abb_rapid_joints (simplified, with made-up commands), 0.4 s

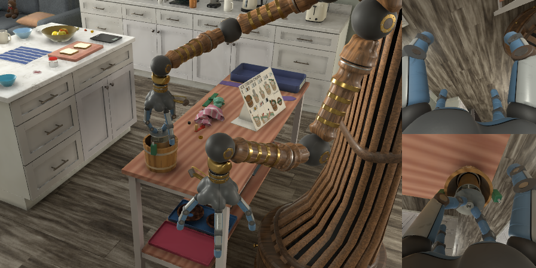R joints 23 61 -87 74 58 -84 21, 760 -63 835, 5 -1 -100, 86 50 4, 19, tips 0 -19 177, 115 0 177, 1 19 178, -115 0 177. L joints 21 13 11 102 -3 -115 57, 541 514 821, 0 0 -100, 0 -100 0, 195, tips 0 110 179, 110 0 179, 0 -110 179, -110 0 179. Torso joints 416. Base. Camera 615 1502 1714, -2 -87 -50, -100 1 2
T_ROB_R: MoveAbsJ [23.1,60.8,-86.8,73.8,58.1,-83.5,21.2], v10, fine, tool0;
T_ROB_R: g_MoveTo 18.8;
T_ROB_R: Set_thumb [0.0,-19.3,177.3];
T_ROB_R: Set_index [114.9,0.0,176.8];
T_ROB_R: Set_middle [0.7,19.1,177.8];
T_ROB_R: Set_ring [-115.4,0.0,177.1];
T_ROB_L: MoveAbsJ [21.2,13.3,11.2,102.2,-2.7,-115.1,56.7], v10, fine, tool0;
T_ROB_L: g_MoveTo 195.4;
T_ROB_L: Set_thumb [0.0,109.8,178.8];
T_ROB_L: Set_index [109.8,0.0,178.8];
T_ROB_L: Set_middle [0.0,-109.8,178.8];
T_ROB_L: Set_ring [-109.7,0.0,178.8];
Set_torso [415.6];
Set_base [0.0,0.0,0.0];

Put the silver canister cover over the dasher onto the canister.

T_ROB_R: MoveAbsJ [25.4,59.1,-85.7,74.4,59.4,-81.1,18.8], v30, fine, tool0;
T_ROB_R: g_MoveTo 3.6;
T_ROB_R: Set_thumb [0.0,-11.3,173.7];
T_ROB_R: Set_index [115.0,0.0,176.7];
T_ROB_R: Set_middle [-0.3,6.2,171.3];
T_ROB_R: Set_ring [-115.9,0.0,177.0];
T_ROB_L: MoveAbsJ [21.2,13.4,11.2,102.0,-2.8,-115.1,56.7], v10, fine, tool0;
Set_base [0.0,0.2,0.0];
